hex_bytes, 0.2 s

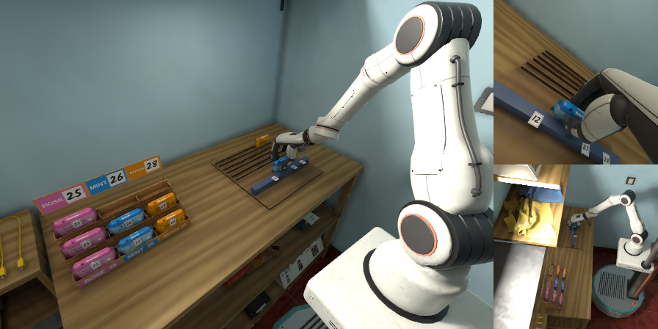R 176 600 843, -8 99 10, -67 -13 73, 17, tips 21 47 177, 34 86 178, 9 85 178, -15 60 80, -31 59 72. Base. Camera 1493, 2 59 81, 100 -4 0

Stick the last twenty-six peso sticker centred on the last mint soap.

805811802800800800FBF800800800800800800800800800800800800800800800800800800
